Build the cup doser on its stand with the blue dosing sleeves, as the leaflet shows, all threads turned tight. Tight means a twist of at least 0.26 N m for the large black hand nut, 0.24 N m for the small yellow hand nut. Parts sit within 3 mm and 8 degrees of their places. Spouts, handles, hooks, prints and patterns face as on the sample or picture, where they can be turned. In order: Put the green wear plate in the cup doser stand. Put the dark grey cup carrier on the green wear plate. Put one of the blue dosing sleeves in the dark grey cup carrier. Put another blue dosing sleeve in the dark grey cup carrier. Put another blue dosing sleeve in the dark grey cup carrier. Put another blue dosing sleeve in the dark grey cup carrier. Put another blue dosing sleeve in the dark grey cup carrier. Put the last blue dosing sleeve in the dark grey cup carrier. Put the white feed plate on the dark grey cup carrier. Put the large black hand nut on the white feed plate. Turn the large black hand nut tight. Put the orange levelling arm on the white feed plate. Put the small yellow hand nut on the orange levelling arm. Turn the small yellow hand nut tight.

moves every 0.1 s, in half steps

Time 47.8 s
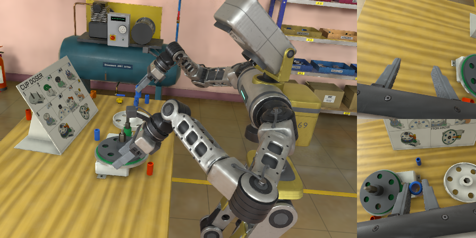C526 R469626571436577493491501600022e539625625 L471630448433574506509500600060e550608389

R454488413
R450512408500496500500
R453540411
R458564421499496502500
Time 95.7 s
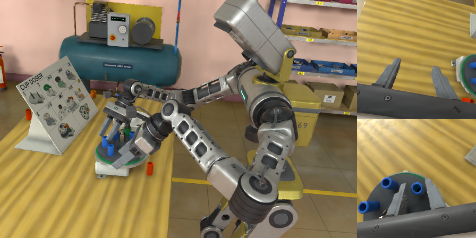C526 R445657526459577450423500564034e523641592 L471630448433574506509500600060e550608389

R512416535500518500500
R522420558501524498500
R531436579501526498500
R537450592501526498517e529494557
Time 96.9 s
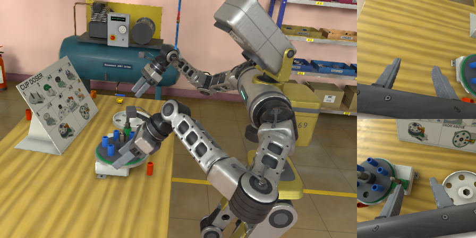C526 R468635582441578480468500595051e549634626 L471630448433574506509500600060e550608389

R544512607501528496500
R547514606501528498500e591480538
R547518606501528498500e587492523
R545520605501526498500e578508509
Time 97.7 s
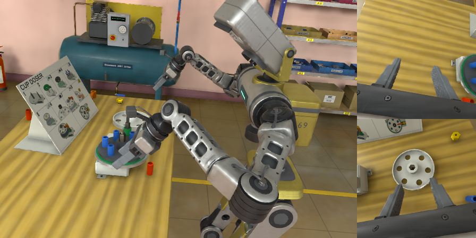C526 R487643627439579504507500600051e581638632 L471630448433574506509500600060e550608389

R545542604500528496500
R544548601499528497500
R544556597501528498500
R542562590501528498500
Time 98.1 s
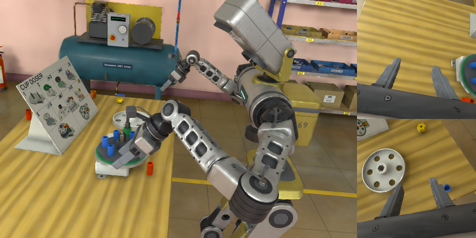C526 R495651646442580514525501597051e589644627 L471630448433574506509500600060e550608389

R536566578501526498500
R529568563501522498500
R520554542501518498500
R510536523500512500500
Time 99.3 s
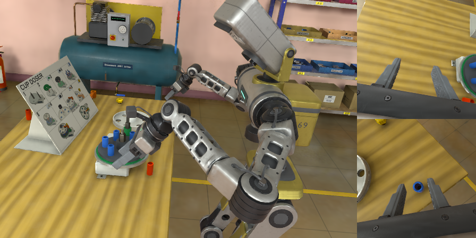C526 R502670664447581526544500590042e594649621 L471630448433574506509500600060e550608389

R490556505500500500496
R492550503
R497534501
R500516500
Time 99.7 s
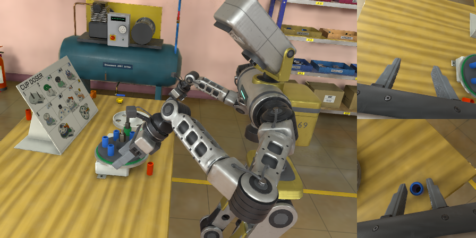C526 R501680665447581526544500590038e593651619 L471630448433574506509500600060e550608389

hold
hold
R501500498498500499496
hold
R500500500
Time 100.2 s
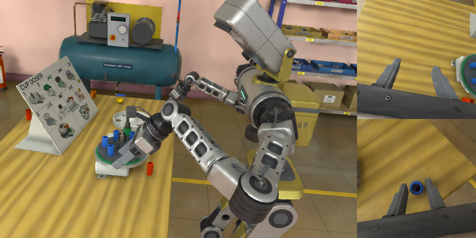C526 R501681665447581526544501590034e593651619 L471630448433574506509500600060e550608389

R499500502500500500496
hold
R500500500500500500496
hold
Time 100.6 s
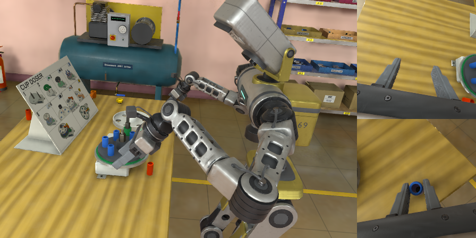C526 R501681665447581526544501590026e593651619 L471630448433574506509500600060e550608389

R501500498500500500496
R500500500
R500500500500500500496
hold
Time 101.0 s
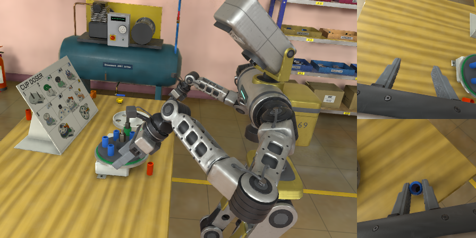C526 R501681665447581526544500590022e593651619 L471630448433574506509500600060e550608389

R500500500500500500496
hold
R500500500500500500505
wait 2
R498488499
R498474493
R495462474500496500500
R492458454500490500500
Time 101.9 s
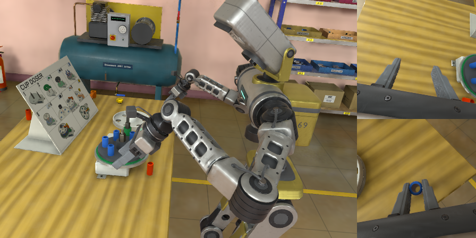C526 R500676662447581525543501590022e593650620 L471630448433574506509500600060e550608389

R486454430500488500500
R483454412500486500500e494504498
R481458400500486500500
R480462398500484500500
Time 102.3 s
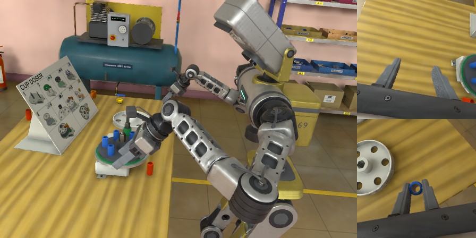C526 R497667645445581520535500594022e593651620 L471630448433574506509500600060e550608389

R480464398500484500500
R478466397498484499500
R479468395498486499500
R481468396500486500500
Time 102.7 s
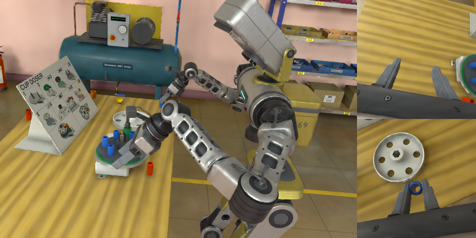C526 R493659623443581514524500597022e587650622 L471630448433574506509500600060e550608389

R481470396500484500500
R479472395498484499500
R479474395498484499500e430500498
R479474393499484502500e425492501
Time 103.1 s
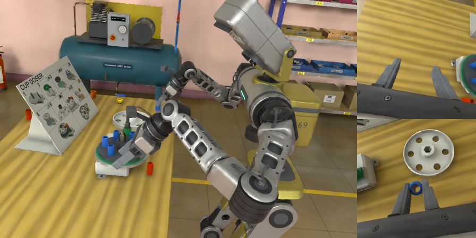C526 R489653600442581508513500599022e575648624 L471630448433574506509500600060e550608389

R480476391499484502500e422470513
R479480393498484499500e416458512
R479482393498484499500e411462497
R480486391498484499500e408470483
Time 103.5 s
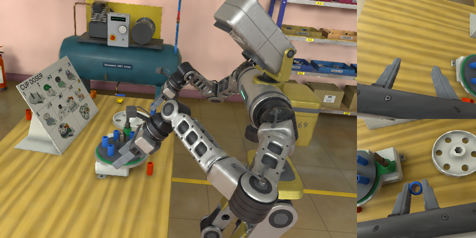C526 R485649577441581502502500600022e557642624 L471630448433574506509500600060e550608389

R478488391497484501500e407474470
R478492391498486499500e409476464
R478496391498486499500e412472455
R481502389500484500500e421476450
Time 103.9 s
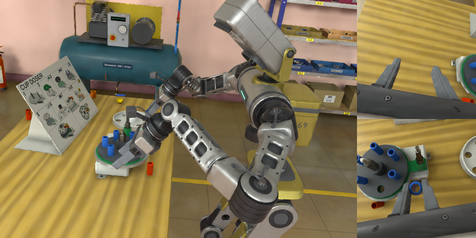C526 R481647554442581495492500600022e537636616 L471630448433574506509500600060e550608389

R480512391500484500500e431482445
R481522396498484499500e446496440
R484536410497486501500e466512444
R489544429497488501500
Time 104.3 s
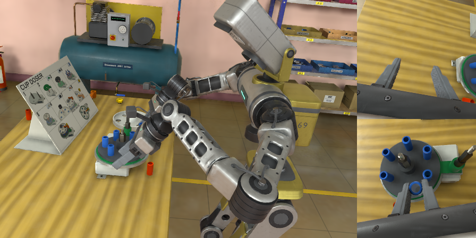C526 R478652533443581489481500598022e525635604 L471630448433574506509500600060e550608389

R492540454500490500500
R495530474500494500500
R500516489
hold
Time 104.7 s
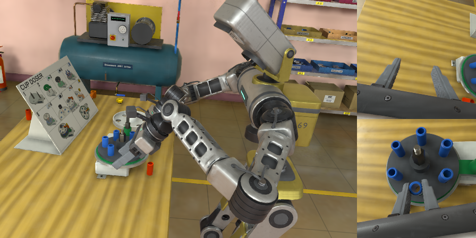C526 R477658526443581486476500597022e525638600 L470630448433574506509500600060e550608389

hold
hold
R499510502
R499518502
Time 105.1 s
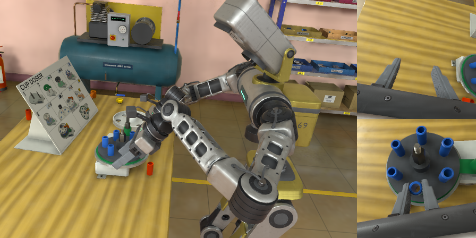C526 R477659526443581486476501597022e525638600 L471630448433574506509500600060e550608389

R500524500500498500500
R498524499
R498518499
R498512499
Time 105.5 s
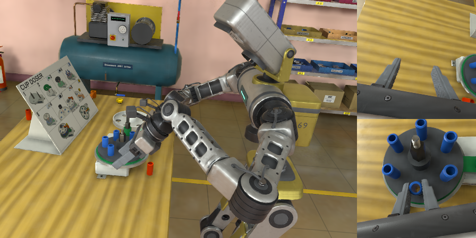C526 R477663526443581485476501597022e527640600 L471630448433574506509500600060e550608389

R500506500
hold
hold
R500504500500500500513
hold
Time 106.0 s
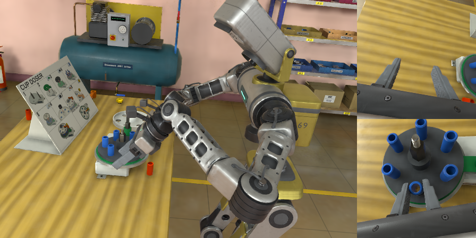C526 R477664526443581485475501597035e527640601 L471630448433574506509500600060e550608389

hold
hold
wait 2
R500486500
R499470502
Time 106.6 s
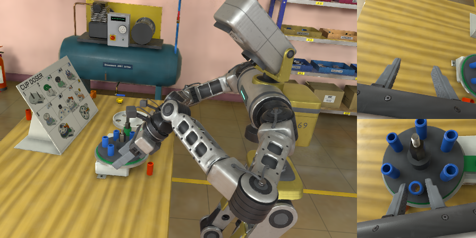C526 R477663526443581485476500597035e527640601 L471630448433574506509500600060e550608389

R497454507500502500500
R496446520500506500500
R492442548500512500500
R487444577499516502540
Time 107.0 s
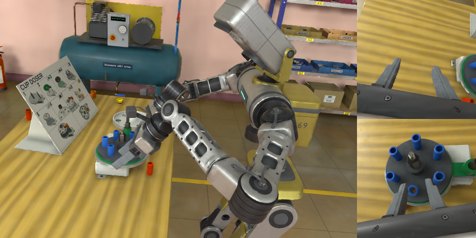C526 R476654529442581487478501598035e525635602 L471630448433574506509500600060e550608389

R484450595499520502540
R483458605499520502527
R481464609501520503500
R482472611501520503500
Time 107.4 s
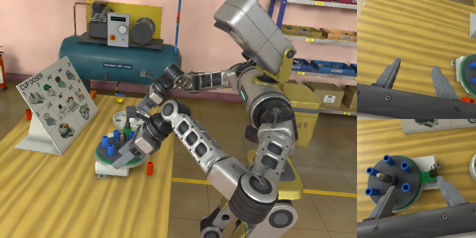C526 R472643552440580496494501600077e531629615 L471630448433574506509500600060e550608389

R482478613502522501500
R481484615502522501500
R481492615499520502500
R483500616499520502500
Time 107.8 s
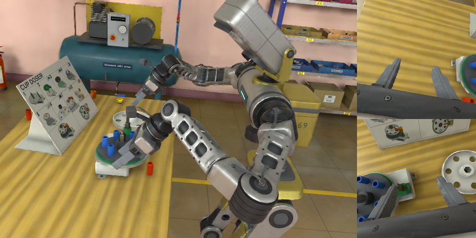C526 R467639577439579505509501600077e541624627 L471630448433574506509500600060e550608389

R483512616501522503500
R482524611501522503500
R482538607501520503500
R484554601501520503500
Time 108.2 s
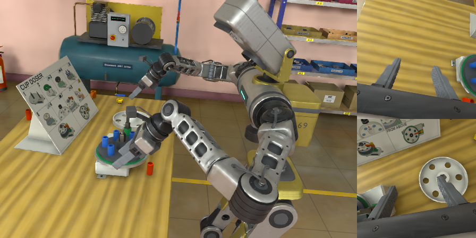C526 R463644600439578515525501597077e553620634 L471630448433574506509500600060e550608389

R487570587501520503500
R491584574502520501500
R493590555502520501500
R496586537501518503500
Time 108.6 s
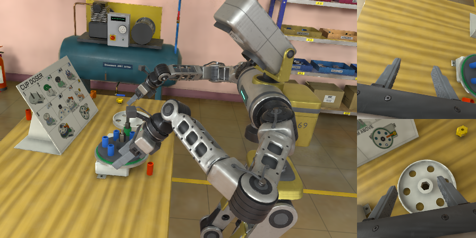C526 R461661617442577524539500592077e558622635 L471630448433574506509500600060e550608389

R498566521501514503500
R500542511502508501500
R500520504
hold
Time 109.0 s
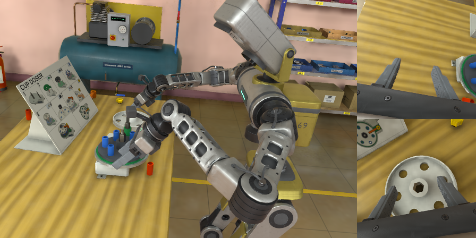C526 R461671620443577529545500589077e558626634 L471630448433574506509500600060e550608389

hold
hold
R496510500500500500495
R493524502500500500486
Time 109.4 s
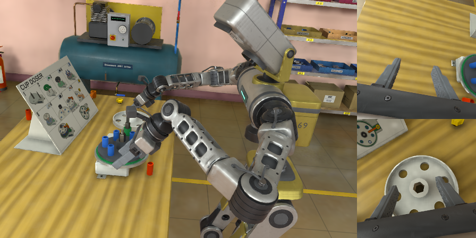C526 R460672620443577529545500589072e558627634 L471630448433574506509500600060e550608389

R491544505
R491556507
R492550503e495514491
R497534501
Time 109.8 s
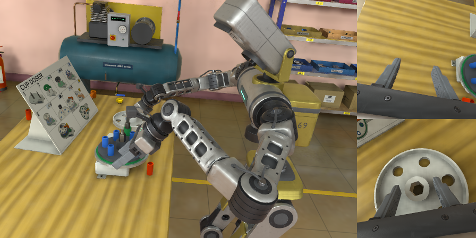C526 R458683621443577529545500589063e557630632 L470630448433574506509500600060e550608389

R500514500499502502500
hold
R500500500500500500500
R500500500500500500460
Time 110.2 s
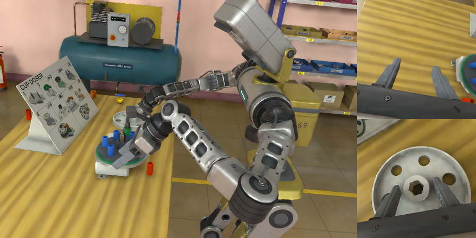C526 R459684621443577529545500589062e557631631 L471630448433574506509500600060e550608389

R500500500500500500460
R500500500500500500460
R500500500500500500490
R500500500500500500490
R500500500500500500490
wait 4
R501486498
R500470496500498500500
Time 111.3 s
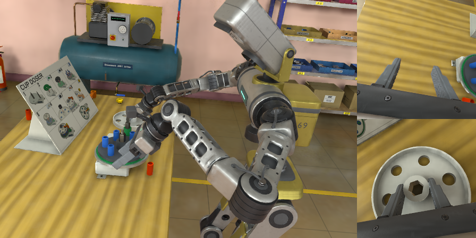C526 R459684621443577529545500589045e557631631 L470630448433574506509500600060e550608389

R500440483500490500500
R509416467500482500500
R514404454499478502500
R516402444501476503500
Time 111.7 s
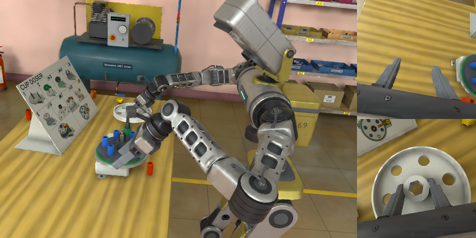C526 R460669615440577522535500594045e558624635 L470630448433574506509500600060e550608389

R517404436502474501500
R518402432499474502500
R521406431499474502500
R521408429499474502500
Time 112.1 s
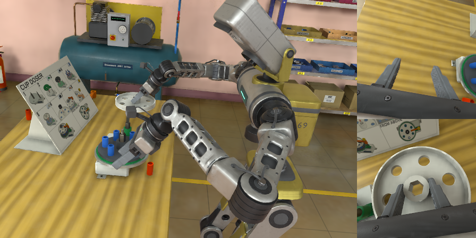C526 R465649601437577511517500599045e557619636 L470630448433574506509500600060e550608389

R521412424500474500500
R519416424499474502500
R519432428499478502500
R518452436499482502500
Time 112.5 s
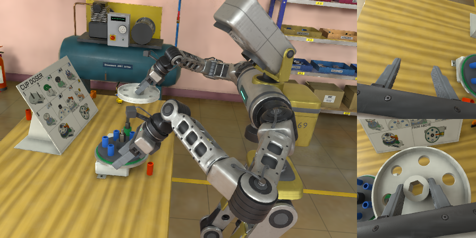C526 R469633586436577499499500600045e551618634 L470630448433574506509500600060e550608389

R515476450500486500500
R511494466500490500500
R505500481
hold
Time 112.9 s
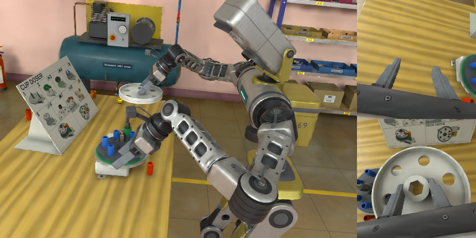C526 R472630578436577494492500600045e547618632 L470630448433574506509500600060e550608389

hold
hold
B500500502
B501500508
B503500517
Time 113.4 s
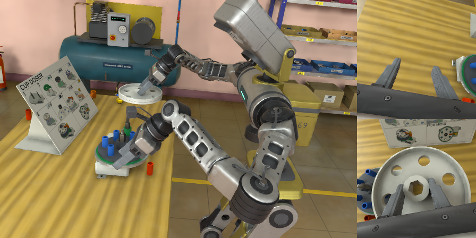C526 R471630577436577494491500600045e546618632 L471630447433574505508500600060e551608389

B505500526
R501498498 L501500498 B506500535
R501498498 L501500498 B507500543
B508501550
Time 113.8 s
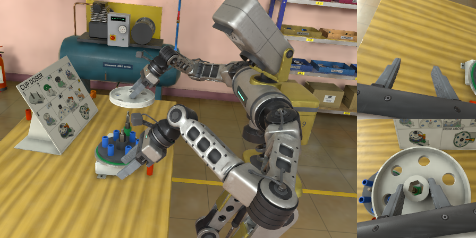C526 R463630564437577488481500598045e532619627 L476630435433574499498500600060e561608385

R501496498499498502500 L501500498 B509501557
B510501564
R501498498 L503500499 B511500570
R501498498 B512500574
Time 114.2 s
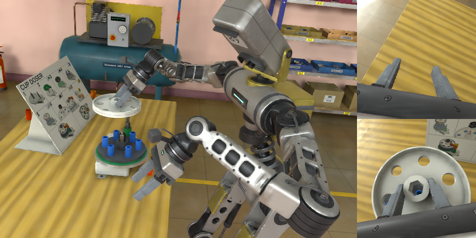C526 R453630543440576477465501594045e508619613 L486630417434574488482500598060e581608381

B513501578
L501500498 B513501581
R501496498 B513501583
B514501584
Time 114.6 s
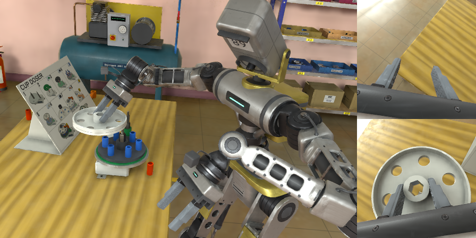C526 R443630504448576462442501581045e481619590 L509630392440574471457500590060e607608382

B514501583
B513501582
B513501580
B512501577
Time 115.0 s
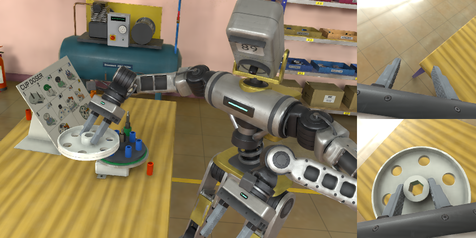C526 R444630467459576450424501565045e460619559 L535630374448574457437500577060e633608388

B512501572
B511501567
B510501562
B509500556
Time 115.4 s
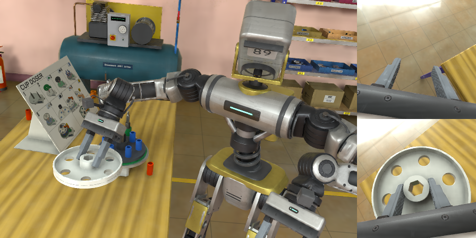C526 R452630437469576443412501548045e449619531 L559630365458574448422500563060e652608398

R501496503 L499500502 B508500548
B506500540
B505500531
R501498503 L500500500 B504500523
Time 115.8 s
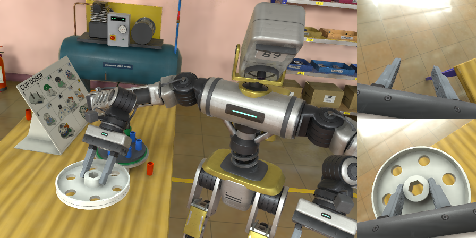C526 R459630421477576440407501537045e444619513 L575631362465574443415500553060e663608407

R499498504 B502500514
L498500499 B500500507
L499498502 B493500509
B482500521
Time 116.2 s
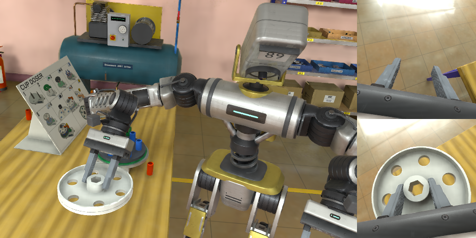C526 R462631417479576439406501533045e444618510 L579631362467574442413500550060e666608410

B470499536
L505496504 B459498550
R504494501 L504498501 B450497561
L503498503 B444497569
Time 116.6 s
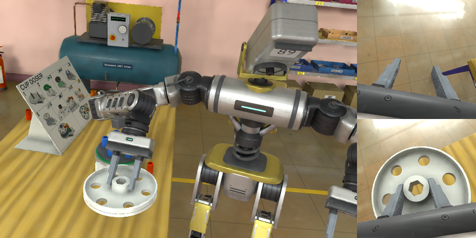C526 R480631418487576437402501520045e450619507 L604631379475574438407500537060e683608439

B441496573
L501500503 B440496574
R499498502 L500500500 B441496572
B445497568
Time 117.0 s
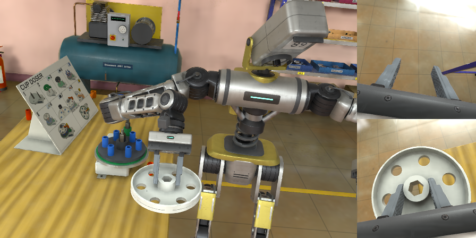C526 R509630424501576435400501499045e460619504 L638630414489574434401500517060e702608489

B451497560
B460498549
B471499536
L497502497 B483499522
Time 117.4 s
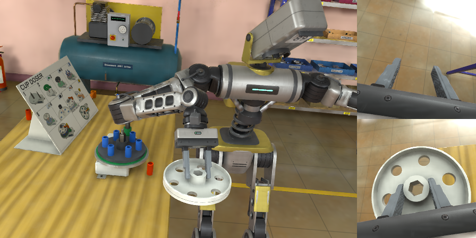C526 R527630433511576436401501484045e466619504 L656630442499574433400500501060e709608525

R498500499 B493499507
R496500499 L497502497 B492500492
B483501478
R498494506 L499496502 B470501465
